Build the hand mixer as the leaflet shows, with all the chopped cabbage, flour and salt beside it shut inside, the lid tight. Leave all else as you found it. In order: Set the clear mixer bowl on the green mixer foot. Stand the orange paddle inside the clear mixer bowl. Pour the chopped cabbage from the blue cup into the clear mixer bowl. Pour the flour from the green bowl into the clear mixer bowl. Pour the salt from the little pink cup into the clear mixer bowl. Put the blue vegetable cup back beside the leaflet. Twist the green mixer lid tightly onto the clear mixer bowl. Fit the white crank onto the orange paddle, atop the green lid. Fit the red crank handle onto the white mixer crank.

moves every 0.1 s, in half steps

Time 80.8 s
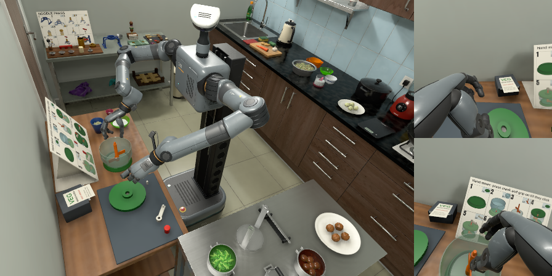C541 R407730498506591460404495473067t517505625i528592627m506586627r487548604e403675610 L446721429463588529562500578021t517480607i526428609m506456575r487460566e555633438

Ri501515497r500492463
hold
Rr500501493
Rr500500498
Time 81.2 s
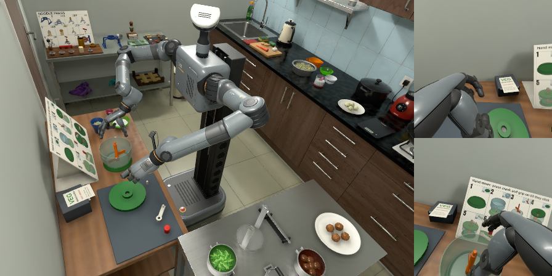C541 R407730498506591460404495473096t516488622i529606623m506607625r487540567e403675610 L446721429463588529562500578021t517480607i526428609m506456575r487460566e555633438

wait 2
R499500503t500503501i500498501
R489502515497502499500t500508502i499492502m500495500
R477506533493506499500
R461510557488510496500
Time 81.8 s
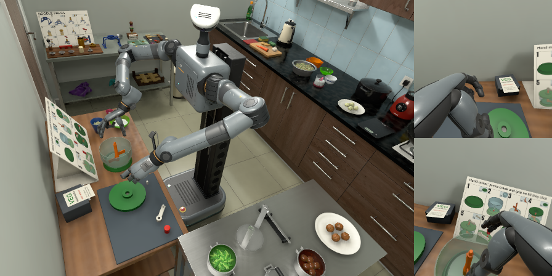C541 R405730501506590458403494475091t517494624i528599625m506603625r487540567e404674614 L446721429463588529562500578021t517480607i526428609m506456575r487460566e555633438

R452512577486512497500m500496500
R444514589483514496500t500501500m500499500
R442516589481514497500t500508501i500497500m500497500r500500498
R440518590481514497500t500499500i500501500m500500499r500500499
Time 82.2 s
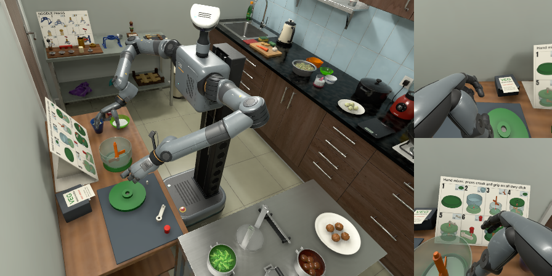C541 R394733519503584446401495485085t517497624i528597625m506600625r487540567e411669634 L446721429463588529562500578021t517480607i526428609m506456575r487460566e555633438

R440518590481516497500t500506501i500498500m500496500r500500499 L499500498
R441522592481516497500t500496499i500501499m500499500r500500501
R442524589484516498500
R451522575486514497500e546508548
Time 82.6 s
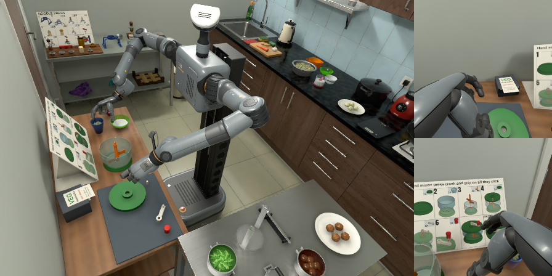C541 R381737538498576435400496497084t517497624i528597625m506598625r487540566e420661647 L446721429463588529562500578021t517480607i526428609m506456575r487460566e555633438

R460522560488510498500i500501500e555542548
R464524559488510498500e554546540
R461532562486512497500e556552535
R459542567486514497500e558558530
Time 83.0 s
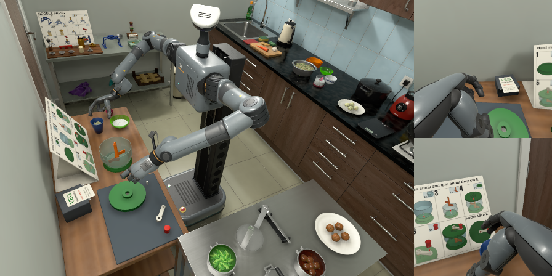C541 R372742551495569428400498505086t516495624i528598625m506598625r487540567e432670656 L446721429463588529562500578021t517480607i526428609m506456575r487460566e555633438

R464542559488512498500e547552519
R475536543491510499500e534542509
R487522521494506500500e519526503 L500500500
Re506512500
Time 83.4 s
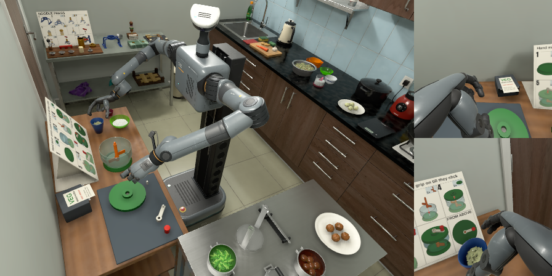C541 R366749561490564424401499512086t516495624i528598625m506598625r487540567e439679659 L446721429463588529562500578021t517480607i526428609m506456575r487460566e555633438

hold
R502500499
hold
R500512496499500498500e502516495
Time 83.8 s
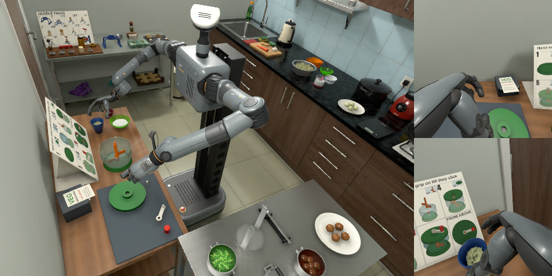C541 R366750561490564424401499513086t516495624i528598625m506598625r487540567e440679659 L446721429463588529562500578021t517480607i526428609m506456575r487460566e555634438

R501526487e506536489
R500536480e506546484
R500538478501500497500e507548482
R499536483e509546481
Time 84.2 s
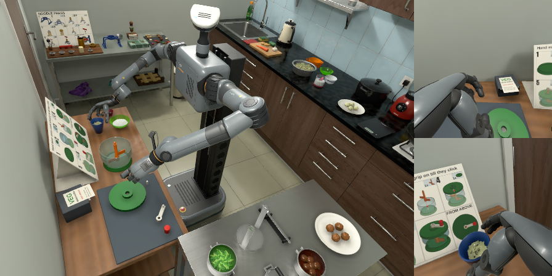C541 R366757557491564424401500513086t516495624i528598625m506598625r487540567e441688656 L446721429463588529562500578021t517480607i526428609m506456575r487460566e555634438

R500530485e512540482
R499528487e510534483
R500524489
R500516494
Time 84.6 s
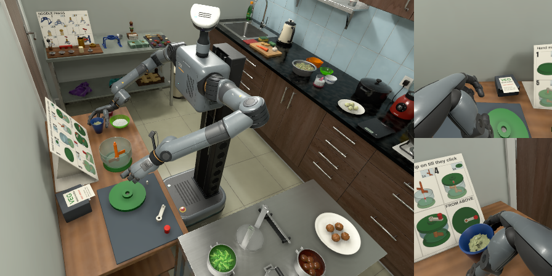C541 R365763554491564424401501513086t516495624i528598625m506598625r487540567e442696652 L446721429463588529562500578021t517480607i526428609m506456575r487460566e555633438

hold
R500502500
hold
Rt500502500i500498500m500498500
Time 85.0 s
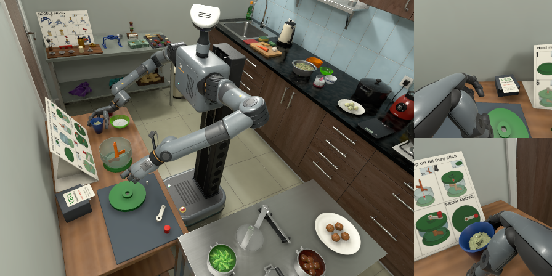C541 R365764554491564424401501513086t516495624i528598625m506598625r487540567e442696651 L446721429463588529562500578021t517480607i526428609m506456575r487460566e555633438

Rt500505500i499494500m500495500
Rt500505500
Rt500505500i499495500m500495500
Rt500505500i499494500m500495500
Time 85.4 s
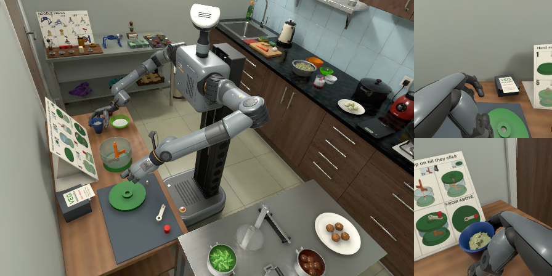C541 R365764554491564424401501513074t517501624i528591625m506592625r487540567e442696651 L446721429463588529562500578021t517480607i526428609m506456575r487460566e555633438

Rt500505500i499494500m500495500
Rt500505500i499495500m500495500
Rt500505500i499495500m500495500
Rt500504500i499495500m500495500
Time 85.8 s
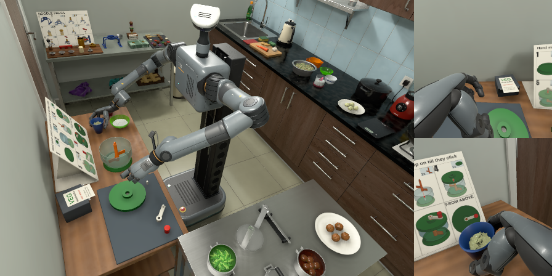C541 R365764554491564424401501513061t517507624i527584625m506586625r487540567e442696651 L446721429463588529562500578021t517480607i526428609m506456575r487460566e555633438

Rt500504500i500495500m500495500
Rt500504500i500495500m500495500
Rt500499500i500501500m500495500
Rt500499500i500501500m500495500
Rm500495500
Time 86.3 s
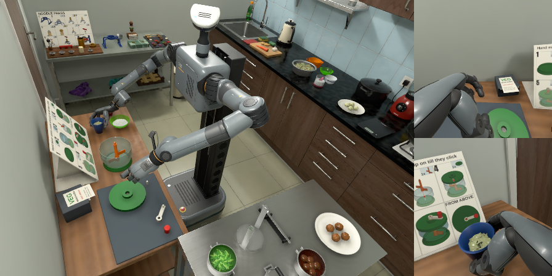C541 R365764554491564424401501513057t517507624i527583625m506579625r487540567e442696651 L446721429463588529562500578021t517480607i526428609m506456575r487460566e555633438

Rt500504500i500498500m500499500
Rt501511500i500495500m500498499r500500498
Rt501517499i499493500m500495499r500500497
Rt501517498i499493499m500493498
Rt501517498i499491499m500491498r500500497
